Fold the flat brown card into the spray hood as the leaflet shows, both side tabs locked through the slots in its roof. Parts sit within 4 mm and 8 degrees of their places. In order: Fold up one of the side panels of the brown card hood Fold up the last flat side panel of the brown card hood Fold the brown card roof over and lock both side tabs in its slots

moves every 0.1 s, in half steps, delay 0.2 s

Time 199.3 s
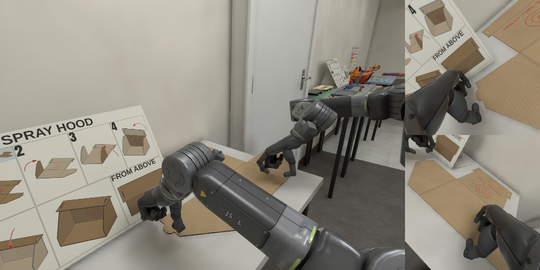C521 R559593396496598478411507546027t516517607i516575607m506544573r490540565l479539559e606557470 L478594349500600500574500433027t516482608i516425608m506456573r490460565l478461559e557564289

R502500500
Li500499500
R500498500500502500500
hold
L502498500500502500500
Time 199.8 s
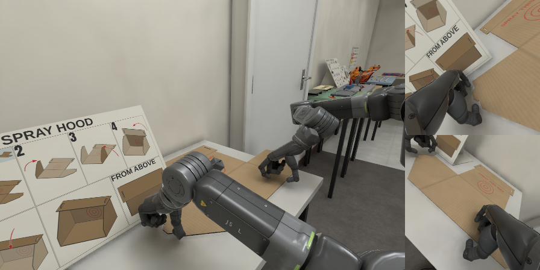C521 R560595396496598478411507546029t516516607i516577607m506544574r490540566l479539559e607558470 L478596349500600500574500433029t516484607i516423608m506457574r490460566l478461559e558565289

hold
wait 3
R504496499 L502496500
L504494499
hold
hold
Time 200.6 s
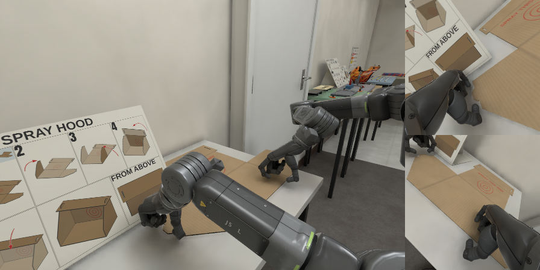C521 R560595396496598478412507546029t516516607i516577607m506544574r490540566l479539559e606558470 L478596349500600500573500432029t516484607i516423608m506456574r490460566l478461559e558565289

hold
R500508498 L500512500t501495499i501505500
R500518498 L498522500
R500520498 L500520500t501495500i501505500
R500512500 Lt500497500i500505500
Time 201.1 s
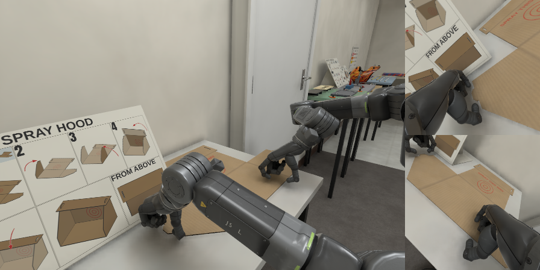C521 R560597396496598478412507546029t516516607i516577607m506544574r490540566l479539559e607559469 L478598349500600500573500432024t517480606i517426608m506456574r490460566l478461559e558566290

R502506500 Li500505500
L502500498i500505501
Ri500501501 Lt501497500i500499500
Lt501498500
Lt500498499i500503499
Ri499502502 L502498500t500498499i501505499m500500497r500500498l501500498
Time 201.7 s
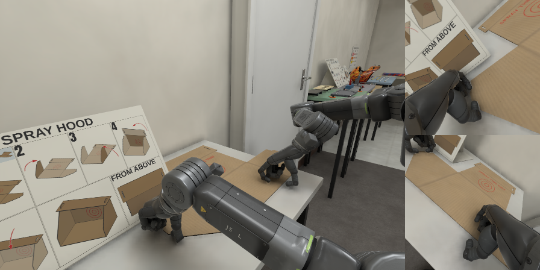C521 R559598396496598478412506546029t516516607i516577607m506544574r490540566l479539559e607560469 L478599349500600500573500432017t517476606i517431607m506456574r490460566l478461559e558566290

L502496500i501505499r500500497
L502492500t500497499m500500497r500500497l501500497
L502488500m500500497r500500497
L502482502t500498499m500500497r500500497l500500498
Ri499503502 L502472502m500500497l500499498
L505464503m500500497r500499498
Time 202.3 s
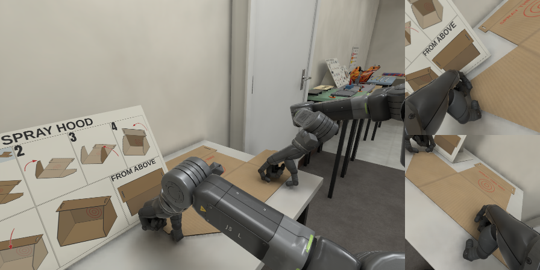C521 R559598396496598479412506546029t516516607i516577607m506544574r490540566l479539559e607560469 L478598349500600500573500432017t517476607i517432607m506456569r490460562l479461556e558566290

L508452507l500499498
L510446508
Ri499503502 L513442514t500497499m500499499r499499498
L515446515t500498499
Ri499504502 L515450515r500499499
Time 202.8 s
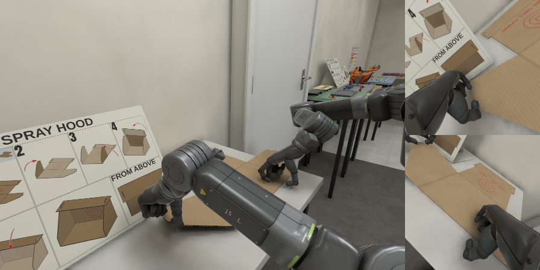C521 R559598396496598479412506547029t516516607i516577607m506544574r490540566l479539559e607560469 L479588350500600500573500432017t517476607i517432608m506456566r490459559l479459553e556561290

L515460513t501497498i501505498m500500499r500499499l500499499
L510474510t501496498i501506498m500500498r500499498
L507488505t501498499i501504499
Lm501500500r500499500
Ri499504502 Lt501497498i501505498m500500501
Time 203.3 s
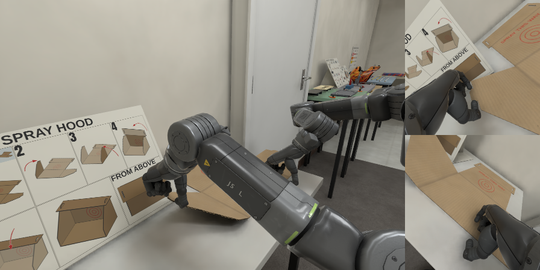C521 R560598396496598479412506547029t516516607i516577608m506544574r490540566l479539559e607560469 L481578353500600500573500432017t517476607i517432608m506455564r490458557l478459552e555558291

Lt501496498i501506498m500499500
Lt501495498i501507498m500500499r500500499l500500499
Ri499505502 Lm500500499
L499500494t501493497i501509497
L491502486500498500500
L480520474t501494497i501507497m500500499
L470548463i501508497
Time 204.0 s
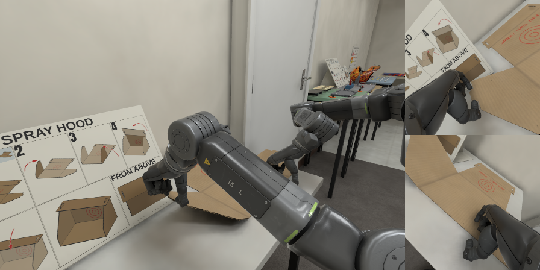C521 R560598395495598478412506546030t516516607i516578608m506544574r490540566l479539559e607560469 L481579352500600500573500432017t517476607i517432608m506455563r490457556l478458551e555558291

L472578465t500495499i501506499e507520492
L477594478t500496500e510528498
L491578494t500500502i500500503m500501512r500503510l501503509
Ri500503501 L508544509t500499502i500502503
L515506515t500497502r500501507
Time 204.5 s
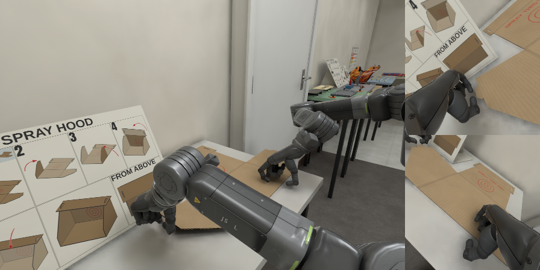C521 R559598395495598479412506546030t516516607i516579608m506544574r490540566l479539559e607560469 L475597346500600500574500433003t518467605i519442606m506456565r490459559l478460553e557563290

L515488515i500505500
Ri499503501 L513476512t500496500i501505500
Ri499502501 L508462509t500496500i501505500
L508448509i500503500
L513436514t500497500
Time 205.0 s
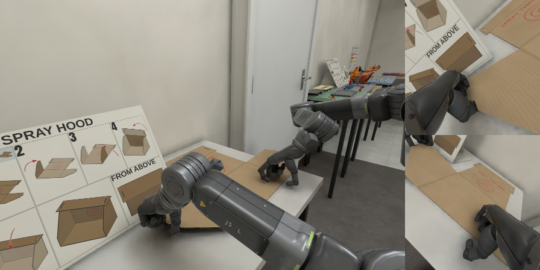C521 R559598395496598479412506546030t516516607i516579607m506544574r490540566l479539559e607560469 L478594349500600500574500433000t518463607i519447608m506456574r490460566l479461560e557564289

L521430520t500496499
L529422529t500495499
Ri500501502 L537422537t501497498i501504498m500500499l500499499
L542422544t501495496i501507496m500500497r500500497l501500498
L548432551t501494495i501507495l501500497
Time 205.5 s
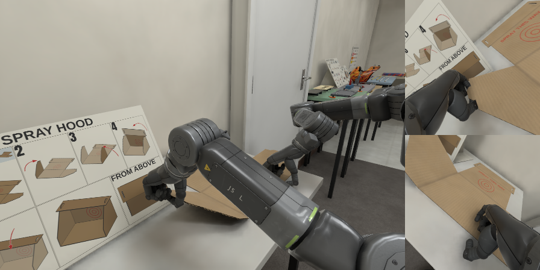C521 R559598396496598479412506546030t516516607i516579607m506544574r490540566l479539559e607560469 L483577355499600500574501433000t517460607i519448608m506456574r490460566l479461560e555558291

L553438556t501493495i502507495m500500497r500500497l501500497
L558446561t501492496m500500497r500500497
L563456564m500500497r500500497l500500497e494482530
Ri499501501 L566468568m500500497r500500497
L566478568m500500497r500500497l500500498
